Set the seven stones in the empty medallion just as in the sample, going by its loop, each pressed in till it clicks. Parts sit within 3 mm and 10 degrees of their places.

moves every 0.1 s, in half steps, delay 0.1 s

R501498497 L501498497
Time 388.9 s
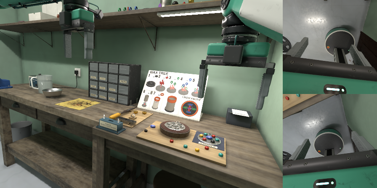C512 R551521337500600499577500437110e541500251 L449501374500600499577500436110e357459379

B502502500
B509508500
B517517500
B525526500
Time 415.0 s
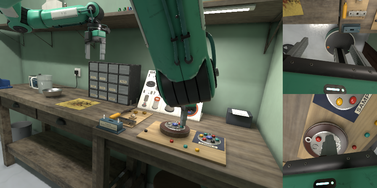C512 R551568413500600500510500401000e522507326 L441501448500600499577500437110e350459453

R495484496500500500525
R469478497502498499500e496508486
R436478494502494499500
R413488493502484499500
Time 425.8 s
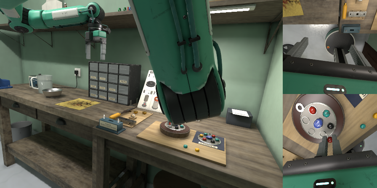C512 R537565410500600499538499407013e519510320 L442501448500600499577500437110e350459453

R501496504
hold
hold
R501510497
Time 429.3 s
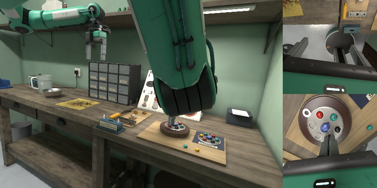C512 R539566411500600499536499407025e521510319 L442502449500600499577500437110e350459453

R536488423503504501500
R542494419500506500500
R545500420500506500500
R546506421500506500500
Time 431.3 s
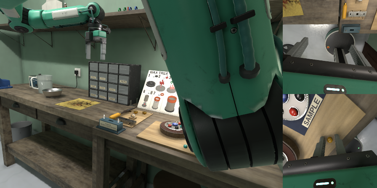C512 R557577378500600500527500404015e525514291 L442501448500600499577500437110e350459453

hold
hold
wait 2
R497478502
R493456512500502500500
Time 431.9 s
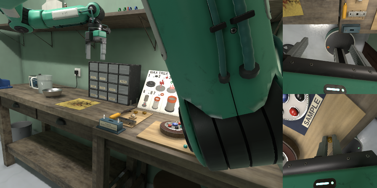C512 R557576378500600500527500404013e525514291 L442501448500600499577500437110e350459453

R484444534500506500500
R473446557500508500500e502494554
R464462572500510500500
R461482581500510500500
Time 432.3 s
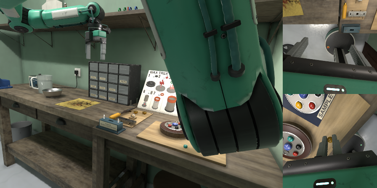C512 R552566390500600500522500402013e525513301 L442501448500600499577500437110e350459453

R458494585500510500500
R458496585500510500500
R457496584502510499500
R459498580502508499500
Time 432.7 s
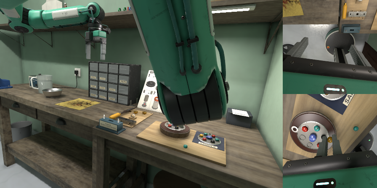C512 R543565409500600500514500401013e519511319 L442501448500600499577500437110e350459453

R468498567502506499500
R477496549503506501500
R488498525
hold
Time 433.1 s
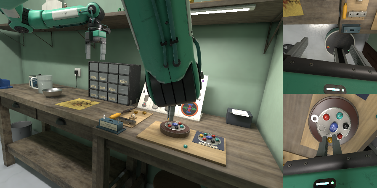C512 R537565420500600500510500401013e515508329 L442501448500600499577500437110e350459453

R499498496500500500500
hold
R499500498
R499510498
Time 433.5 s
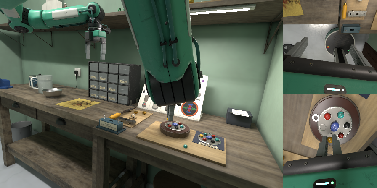C512 R537565420500600500510500401013e515508330 L442501448500600499577500437110e350459453

R499518496
R499520496
R501518497
hold
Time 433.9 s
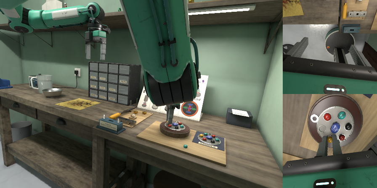C512 R537570420500600500510500401013e515508330 L442501448500600499577500437110e350459453

hold
hold
R499502496500500500510
R499502496500500500507
hold
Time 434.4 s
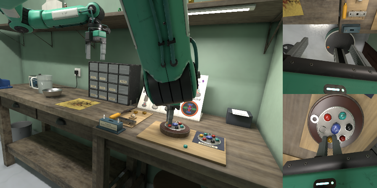C512 R537570420500600500510500401021e514508330 L442501448500600499577500437110e350459453

hold
R501488497
R501470497
R501466497500500500480
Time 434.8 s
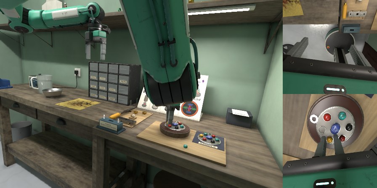C512 R537569420500600500510500401020e515508329 L442501448500600499577500437110e350459453

hold
hold
hold
R499504498
